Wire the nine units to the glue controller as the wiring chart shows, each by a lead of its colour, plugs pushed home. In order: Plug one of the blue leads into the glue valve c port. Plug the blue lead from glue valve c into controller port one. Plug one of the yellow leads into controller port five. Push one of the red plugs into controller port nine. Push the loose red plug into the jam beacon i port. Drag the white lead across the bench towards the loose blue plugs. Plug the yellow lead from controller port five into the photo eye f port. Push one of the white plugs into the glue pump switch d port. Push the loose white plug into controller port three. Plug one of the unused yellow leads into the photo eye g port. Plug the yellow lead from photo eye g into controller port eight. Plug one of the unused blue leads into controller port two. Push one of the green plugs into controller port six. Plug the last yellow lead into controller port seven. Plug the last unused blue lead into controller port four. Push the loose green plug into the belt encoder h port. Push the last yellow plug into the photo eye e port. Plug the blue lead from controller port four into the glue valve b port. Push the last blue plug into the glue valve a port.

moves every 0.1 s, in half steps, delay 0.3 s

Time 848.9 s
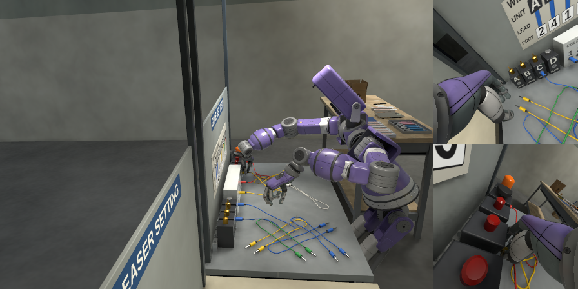C519 R534714734495600501530500595006t512536624i526557626m504558625r490543556e599641720 L552673559499600500600501505026t515474624i523433626m506433625r490459566e634628511

R487498497
R491498498
R497500497
R498500496
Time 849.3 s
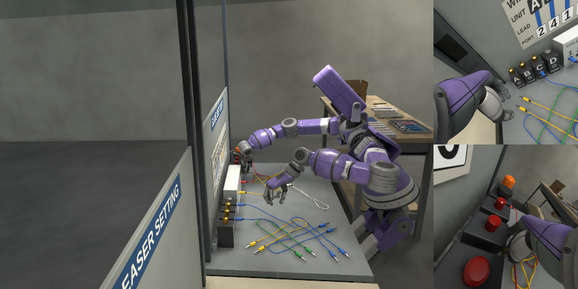C519 R534714734495600501530500595006t511536624i526557626m504558625r490543556e599642719 L552672559499600500600501505026t515474624i523433626m506433625r490459566e634628511

hold
R497500497
hold
hold
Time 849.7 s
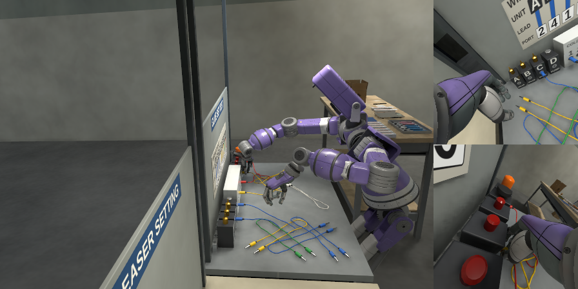C519 R534714734494600502530500596006t512536624i527557626m504558625r490543556e600641721 L552673559499600500600501505026t515474624i523433626m506433625r490459566e634628511

R497498497t506529487i494483493 L501504511500496500500
R497496497t505518493i495490496m501492496r500499503 L502510528500490500500
R500490497t503502499i498500499m501501499r500497507e494486500 L506520555500482500500
R505480497500498500500t503494500i498506499m501505500r500499507e502478510 L509528579503472500500
R517462499500492500500t502493500i499505499m501505500r500499506 L512536600503466500500
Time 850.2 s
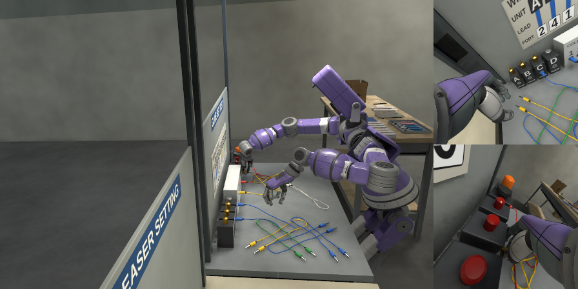C519 R534714734494600502529500596006t512536624i527557626m504558625r490543556e600641721 L552673559499600500600501507026t515474624i523433626m506433625r490459566e634628511

R530450499498482499500t500495501i499503500m502502501r500499504 L512540615502460501500
R541446501500466497500t500494500i500505500m501505500r500499502 L514542622502458501500e365460608
R551444502500448497500 L514542622503458500500e372476628
R560442501498432496500 L514542620503458500500e386498639
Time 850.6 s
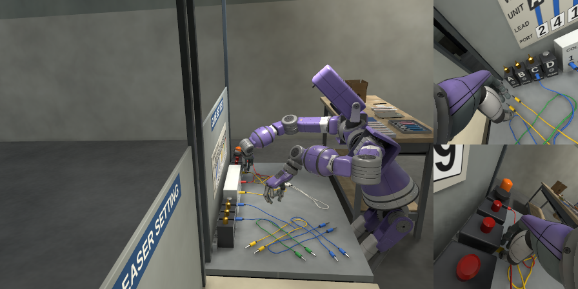C519 R536709733494600501527500596015t515532624i524562625m505562625r490541564e601637724 L553679575500600501597500525026t515474624i523433626m506433625r490459566e619621518

R567438499500420494500 L514542622502458501500e401516652
R568440500501416496500 L515540621503458503500e424526653
R569438499501412496500 L515544624503458503500e442538653
R569440499501414496500 L514544622502458501500e462548649
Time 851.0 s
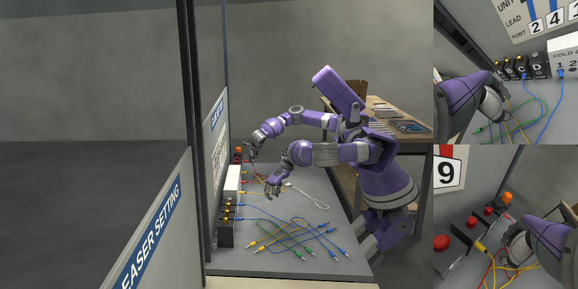C519 R546697733495600499490500599025t515527624i524567625m506567625r490540566e616627741 L556688602499600502584500554026t515474624i523433626m506433625r490459566e591617544

R567440499500418497500 L512540618502460501500e481550639
R561448500500424497500 L513538608502464501500e494548627
R548458499501438498500 L511530588503470503500e505540599
R535468499501454498500 L508522565503478503500e509530573
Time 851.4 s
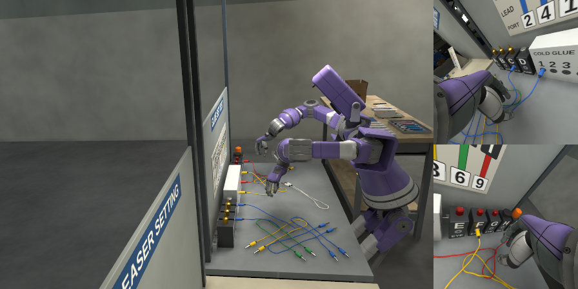C519 R561683733498600499432500574026t515526624i524567625m506567625r490540566e642623756 L559697628497600502563500578026t515474624i523433626m506433625r490459566e578624577

R518478500501472498500 L504512538502488501500e508516543
R508492499498488499500 L503508515500494500500
L499502504
hold
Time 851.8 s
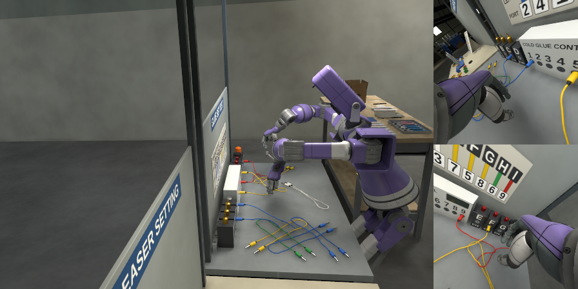C519 R573673733499600500406499535026t515526624i524567625m506567625r490540566e663628760 L562704648495600502543500590026t515474624i523433626m506433625r490459566e578633600

hold
B499500499
B496497491
B491491475
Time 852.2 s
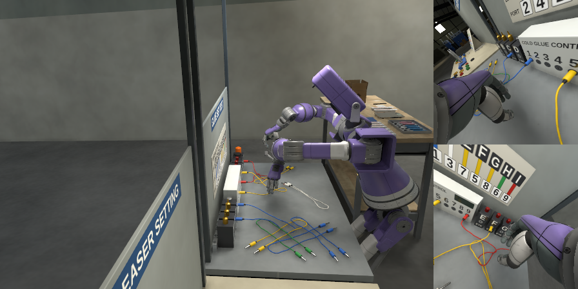C519 R574672733500600500404500529026t515526624i524567625m506567625r490540566e665629760 L562705650495600502540500592026t515474624i523433626m506433625r490459566e579634603

R503500503500500500500 B484485458
B478480444
B475477437
B474477435
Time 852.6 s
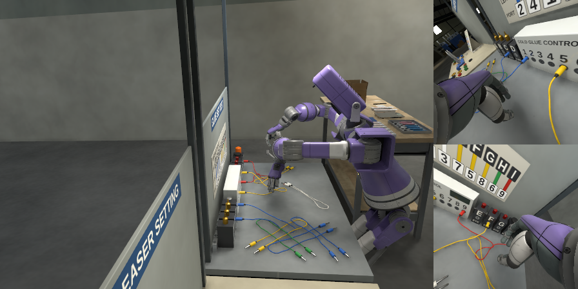C519 R581672739500600500406500534026t515526624i524567625m506567625r490540566e671629762 L565705657496600502545500590026t515474624i523433626m506433625r490459566e580634607

B475478437
B479481445
B484485457
B491491474
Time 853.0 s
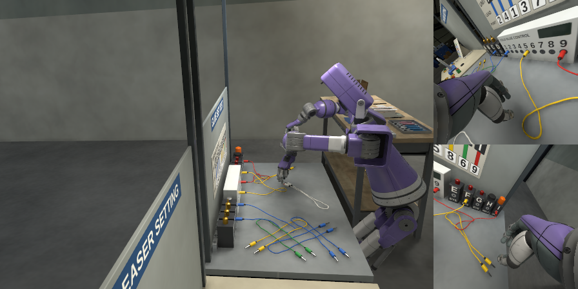C519 R616673764500600500414500551026t515526624i524567625m506567625r490540566e706629768 L585705686496600503561500579026t515474624i523433626m506433625r490459566e589634633

hold
hold
hold
hold
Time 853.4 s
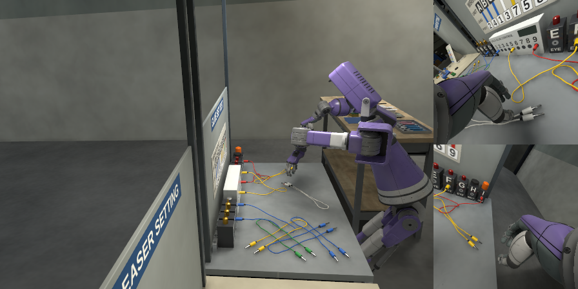C519 R639672775500600500420500561026t515526624i524567625m506567625r490540566e732629769 L599705701496600503569501572026t515474624i523433626m506433625r490459566e598634650

hold
hold
hold
L497512500
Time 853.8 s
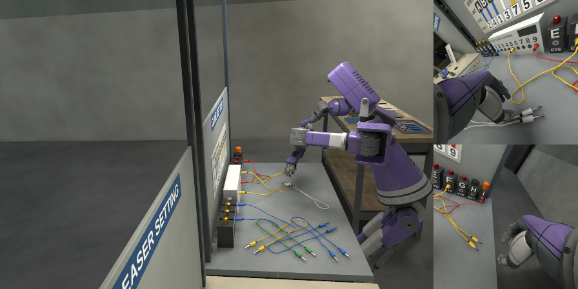C519 R637673774500600500420500560026t515526624i524567625m506567625r490540566e732629769 L598705700496600503569500572026t515474624i523433626m506433625r490459566e598634650

L493526502
L490540502
L487546502500498500500
L486548504
